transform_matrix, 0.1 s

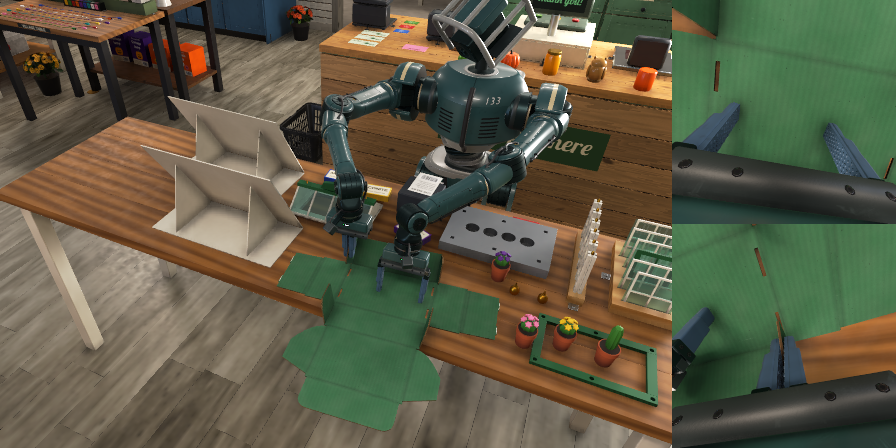R 598 -181 68, 1 2 -100, 4 -100 -2, 4. L 636 -22 17, 24 1 -97, 4 -100 0, 100. Base. Camera 1542 201 960, -72 -32 -62, -41 91 0
right matrix: 0.999 0.036 0.012 0.598 0.035 -0.999 0.017 -0.181 0.013 -0.017 -1.000 0.068; gripper: 0.004
left matrix: 0.970 0.039 0.240 0.636 0.038 -0.999 0.010 -0.022 0.240 0.000 -0.971 0.017; gripper: 0.100
base: 0.000 0.000 0.000

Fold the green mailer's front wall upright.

right matrix: 1.000 0.026 -0.010 0.613 0.027 -1.000 0.016 -0.179 -0.010 -0.017 -1.000 0.048; gripper: 0.005
left matrix: 0.973 0.030 0.227 0.633 0.029 -1.000 0.009 -0.023 0.227 -0.002 -0.974 0.008
